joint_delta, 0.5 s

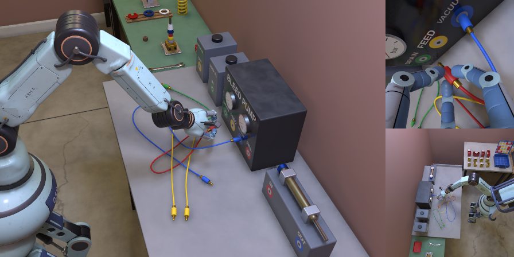R joints 0 32 110 -65 -26 -137, 609 99 943, 62 40 -68, -61 -31 -73, 13, tips 0 -17 146, 13 4 146, -13 3 146. Torso joints 278. Base. Camera 363 -894 1931, 13 70 -70, 99 -17 1

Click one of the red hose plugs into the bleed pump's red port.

R573499515570521551487t500501500i485499493m515499493 B500500500
